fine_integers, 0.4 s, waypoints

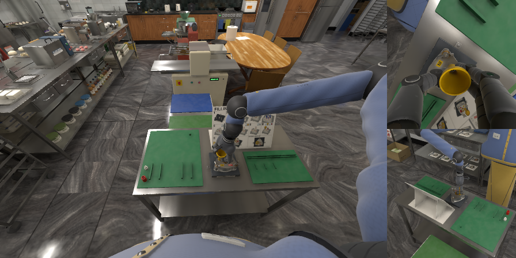R 556 -179 121, 7 4 -100, 86 50 8, 12, tips 0 -18 175, 15 17 177, -15 17 178. Base. Camera 137 -9 809, 68 -2 -73, -3 -100 0
55554,-17862,12140,15464,26830,1072,1181,0,-1753,17525,1517,1662,17722,-1517,1694,17762,0,0,0

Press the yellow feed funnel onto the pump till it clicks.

55588,-17830,11534,15455,26827,1079,0,0,909,16192,1517,-450,16852,-1517,-542,16789,3,0,-1
